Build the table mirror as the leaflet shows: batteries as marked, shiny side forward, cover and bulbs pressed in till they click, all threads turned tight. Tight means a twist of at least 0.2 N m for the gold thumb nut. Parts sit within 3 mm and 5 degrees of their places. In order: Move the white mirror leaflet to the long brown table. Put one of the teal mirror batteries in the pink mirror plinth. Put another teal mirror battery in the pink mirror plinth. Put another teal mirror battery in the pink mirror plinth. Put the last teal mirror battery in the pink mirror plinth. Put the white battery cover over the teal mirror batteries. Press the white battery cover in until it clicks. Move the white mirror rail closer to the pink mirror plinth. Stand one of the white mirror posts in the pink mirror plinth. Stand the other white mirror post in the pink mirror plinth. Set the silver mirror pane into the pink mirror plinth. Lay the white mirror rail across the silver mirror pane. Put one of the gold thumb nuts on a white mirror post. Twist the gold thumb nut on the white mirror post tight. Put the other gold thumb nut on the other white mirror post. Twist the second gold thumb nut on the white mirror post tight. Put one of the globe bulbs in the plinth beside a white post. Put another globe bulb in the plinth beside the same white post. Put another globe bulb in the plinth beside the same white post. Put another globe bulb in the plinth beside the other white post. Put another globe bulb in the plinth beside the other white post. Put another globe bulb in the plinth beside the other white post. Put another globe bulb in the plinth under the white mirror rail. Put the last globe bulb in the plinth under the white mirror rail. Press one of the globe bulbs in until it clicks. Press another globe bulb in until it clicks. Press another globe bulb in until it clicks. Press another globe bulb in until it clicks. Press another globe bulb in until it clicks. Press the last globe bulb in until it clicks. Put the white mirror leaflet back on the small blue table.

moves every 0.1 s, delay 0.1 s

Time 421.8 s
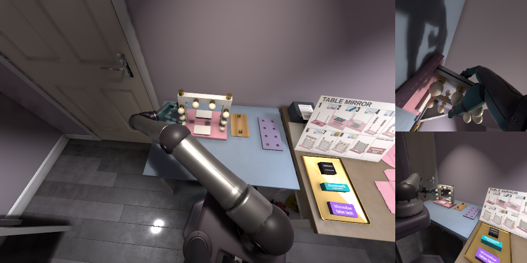C558 R479658377597521490511499599092t515493625i524600626m506601625r491539563l478539558e485600305

R501471499r500500502
R500466498l500500501
R500467498r499501501
R500471499t500502500i500497500m500497500r499501501
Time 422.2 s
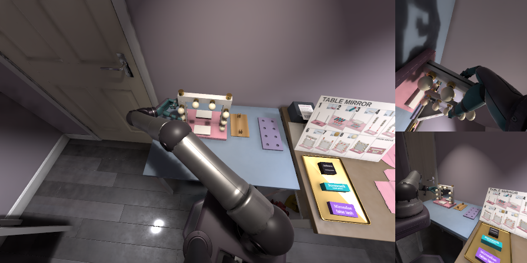C558 R479649377597521490511499599092t515493625i524600626m506600625r490539565l479539560e486593304

R501480499t500504500i500496500m500495500
R502489499i500496500
Rt500503500i500496500m500495500
Rt500503500i500496500m500495500
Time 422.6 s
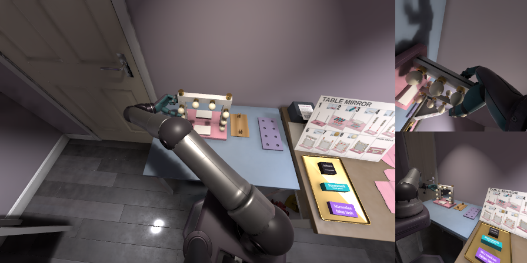C558 R479644377597521490511499599082t515497625i524595626m506595625r490540566l479539560e487589304

Rt500504500m500495500
Ri500497500m500495500
Rt500503500i500496500m500495500
Rt500498500m500500499
